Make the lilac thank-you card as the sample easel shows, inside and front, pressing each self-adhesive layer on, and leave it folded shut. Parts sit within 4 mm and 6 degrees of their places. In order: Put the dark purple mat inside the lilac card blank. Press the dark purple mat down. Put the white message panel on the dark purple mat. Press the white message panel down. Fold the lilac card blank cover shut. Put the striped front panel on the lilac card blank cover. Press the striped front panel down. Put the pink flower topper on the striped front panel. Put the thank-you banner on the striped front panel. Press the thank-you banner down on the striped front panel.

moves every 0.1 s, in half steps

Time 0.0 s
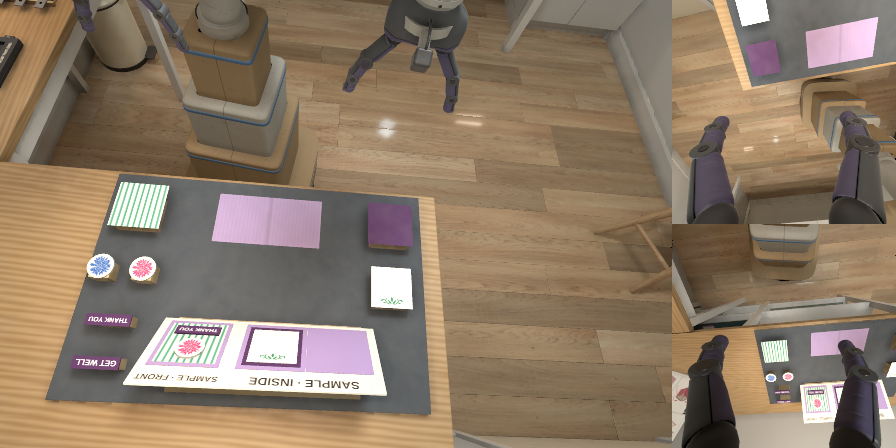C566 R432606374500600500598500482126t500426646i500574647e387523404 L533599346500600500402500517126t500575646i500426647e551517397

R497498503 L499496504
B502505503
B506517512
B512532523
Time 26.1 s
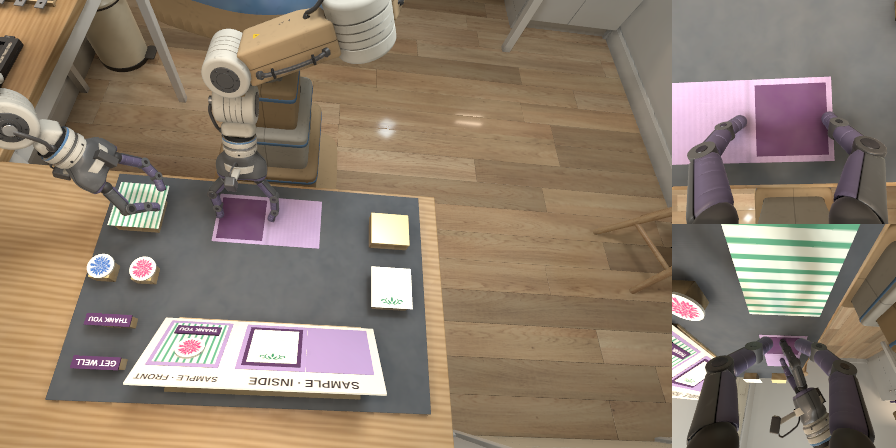C566 R429659331553585498505500600025t500479646i500520646e365596379 L470673330499590456400501504089t500553646i500447647e517586368

L541488501501500494500
L546492500501500494500
L541496501498500495500
L528502501499500497500
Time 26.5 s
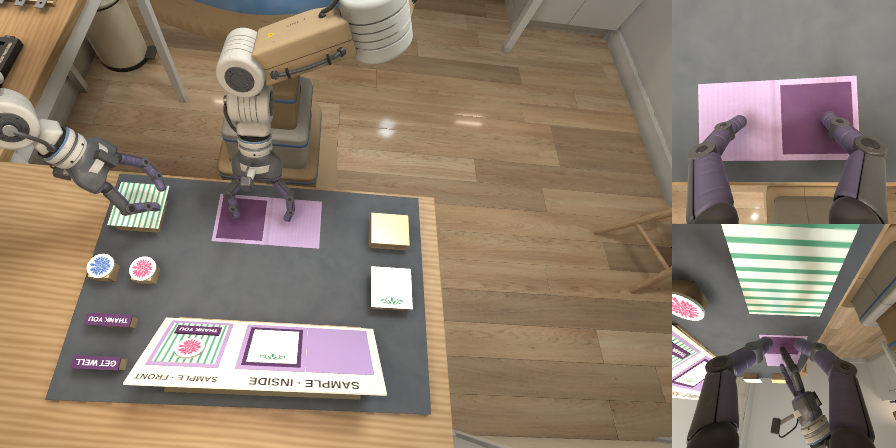C566 R430659331553585498505500600025t500479646i500520646e365596379 L478672330502589455400505504089t500553646i500447647e522584366

L514508502
L505514502
L504512502
L503510503
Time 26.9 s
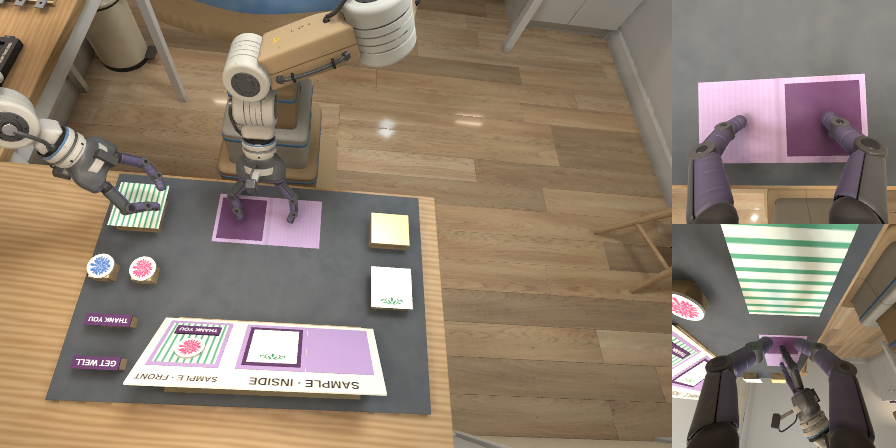C566 R429659332553585498505500600025t500479646i500520646e365596379 L480674330502589455400504504089t500553646i500447647e524585366

hold
Lt500501500
hold
hold
R508498501 L503486503t500488500i500512500
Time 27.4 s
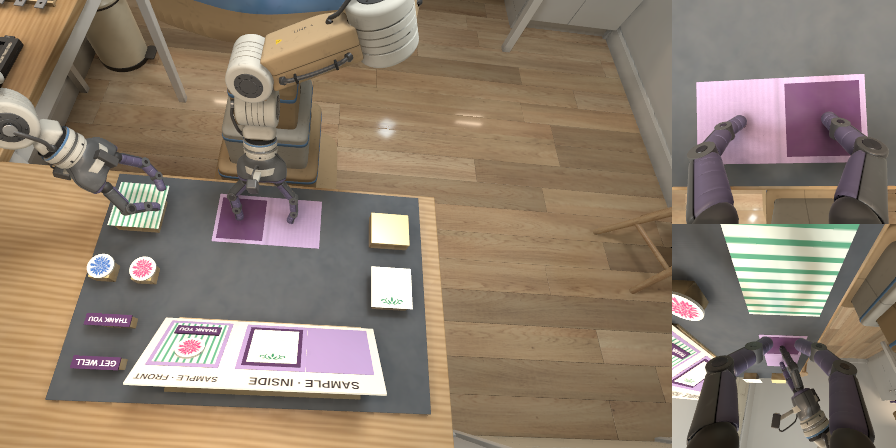C566 R430659331553585498505500600025t500479646i500520646e365596379 L479674330501589455400503504089t500552646i500447647e525585366

R514500502 L506466501
R522500501e515494491 L517446492500500500500i500512500
R530500502e519494491 L537440486501500507500t500495500i500512500
R534502502e523496488 L567456473502500516500i500512500
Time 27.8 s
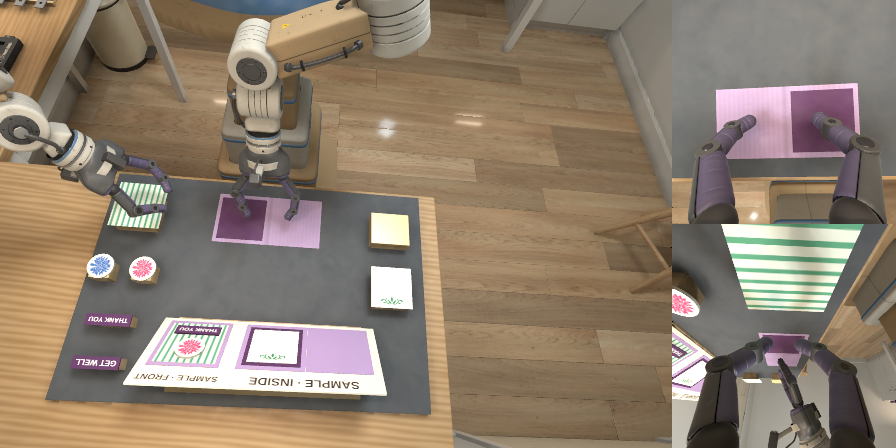C566 R433660331553585498504500600025t500479646i500520646e367595378 L483666328500590456400502504064t500541646i500460647e530579365

R535504500 L592476460503500523500t500496500i500512500
R535506500 L603488454504502526500t500489500i500512500
R535504500 L605486450505502528500t500488500i500512500
R534506502 L602486451505502528500t500488500i500512500
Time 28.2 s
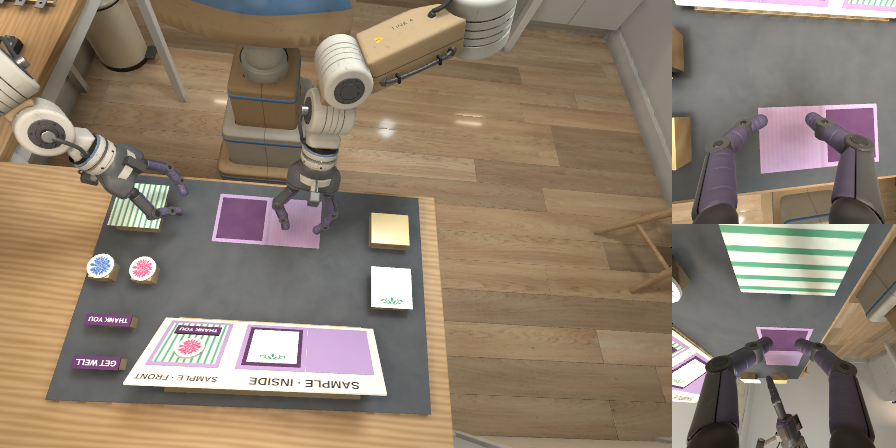C566 R440661330553585498505500600025t500479646i500520646e372596376 L502662318484590458401484505040t500531646i500475647e560579368

R532504501 L604486452503500528500t500488500i500506500
R528504501 L603488454503500528500t500488500i500506500e593516543
R523504502 L604488452503502528500t500498500i500505499
R517502501 L602488453503502528500t500497499i500511497
